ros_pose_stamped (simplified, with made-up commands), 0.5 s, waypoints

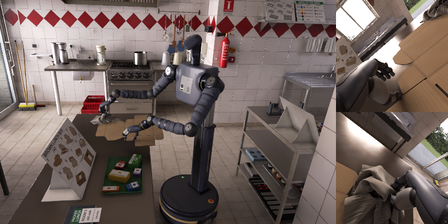R 525 -585 925, 2 -2 -100, 83 -56 3, 0, tips 16 44 122, 20 59 125, 4 59 124, -12 54 122, -28 56 110. L 517 -124 904, 25 -17 -95, -79 53 -30, 42, tips 15 -18 124, 21 -75 125, 4 -76 125, -12 -76 122, -27 -78 109. Base. Camera 1192 1248 1740, -55 -74 -38, -81 58 3
right_pose: {position: {x: 0.5254, y: -0.5850, z: 0.9248}, orientation: {x: 0.884, y: 0.468, z: 0.007, w: 0.014}}
right_gripper: {position: 0.0001}
right_thumb: {thumb_x: 0.0163, thumb_y: 0.0436, thumb_z: 0.1217}
right_index: {index_x: 0.0204, index_y: 0.0589, index_z: 0.1251}
right_middle: {middle_x: 0.0045, middle_y: 0.0585, middle_z: 0.1244}
right_ring: {ring_x: -0.0123, ring_y: 0.0540, ring_z: 0.1221}
right_little: {little_x: -0.0279, little_y: 0.0565, little_z: 0.1096}
left_pose: {position: {x: 0.5173, y: -0.1243, z: 0.9037}, orientation: {x: -0.465, y: 0.872, z: -0.136, w: 0.073}}
left_gripper: {position: 0.0420}
left_thumb: {thumb_x: 0.0151, thumb_y: -0.0184, thumb_z: 0.1243}
left_index: {index_x: 0.0209, index_y: -0.0753, index_z: 0.1251}
left_middle: {middle_x: 0.0043, middle_y: -0.0755, middle_z: 0.1250}
left_ring: {ring_x: -0.0122, ring_y: -0.0757, ring_z: 0.1216}
left_little: {little_x: -0.0275, little_y: -0.0776, little_z: 0.1091}
base: {forward: 0.0000, left: 0.0000, turn_left: 0.000}

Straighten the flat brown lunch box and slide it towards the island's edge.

right_pose: {position: {x: 0.5734, y: -0.6259, z: 0.9371}, orientation: {x: 0.879, y: 0.466, z: 0.050, w: 0.091}}
right_gripper: {position: 0.0000}
right_thumb: {thumb_x: 0.0172, thumb_y: 0.0566, thumb_z: 0.1167}
right_index: {index_x: 0.0200, index_y: 0.0481, index_z: 0.1211}
right_middle: {middle_x: 0.0047, middle_y: 0.0541, middle_z: 0.1225}
right_ring: {ring_x: -0.0123, ring_y: 0.0539, ring_z: 0.1221}
right_little: {little_x: -0.0278, little_y: 0.0573, little_z: 0.1097}
left_pose: {position: {x: 0.5173, y: -0.1246, z: 0.9025}, orientation: {x: -0.465, y: 0.872, z: -0.136, w: 0.073}}
left_gripper: {position: 0.0451}
left_thumb: {thumb_x: 0.0159, thumb_y: -0.0153, thumb_z: 0.1252}
left_index: {index_x: 0.0209, index_y: -0.0746, index_z: 0.1252}
left_middle: {middle_x: 0.0043, middle_y: -0.0754, middle_z: 0.1249}
left_ring: {ring_x: -0.0122, ring_y: -0.0756, ring_z: 0.1216}
left_little: {little_x: -0.0276, little_y: -0.0783, little_z: 0.1093}
